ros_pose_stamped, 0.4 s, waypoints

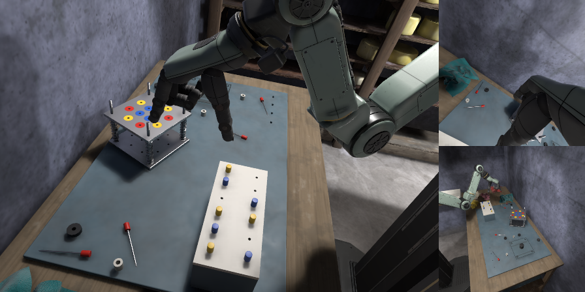R 642 317 1188, 0 0 -100, 100 0 0, 81, tips 20 -13 147, 20 121 150, 8 53 90, -13 48 80. Base. Camera 529 703 1493, 11 -75 -66, -96 -24 12
pose: {position: {x: 0.6416, y: 0.3171, z: 1.1878}, orientation: {x: -0.707, y: -0.707, z: 0.001, w: 0.000}}
gripper: {position: 0.0807}
thumb: {thumb_x: 0.0195, thumb_y: -0.0130, thumb_z: 0.1475}
index: {index_x: 0.0196, index_y: 0.1208, index_z: 0.1497}
middle: {middle_x: 0.0078, middle_y: 0.0527, middle_z: 0.0897}
ring: {ring_x: -0.0132, ring_y: 0.0483, ring_z: 0.0800}
base: {forward: 0.0000, left: 0.0000, turn_left: 0.000}

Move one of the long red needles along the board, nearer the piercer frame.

pose: {position: {x: 0.6411, y: 0.3157, z: 1.1882}, orientation: {x: -0.707, y: -0.707, z: 0.000, w: 0.000}}
thumb: {thumb_x: 0.0193, thumb_y: -0.0128, thumb_z: 0.1476}
index: {index_x: 0.0195, index_y: 0.1251, index_z: 0.1481}
middle: {middle_x: 0.0077, middle_y: 0.0520, middle_z: 0.0899}
ring: {ring_x: -0.0131, ring_y: 0.0483, ring_z: 0.0807}
base: {forward: 0.0316, left: 0.0011, turn_left: 0.070}
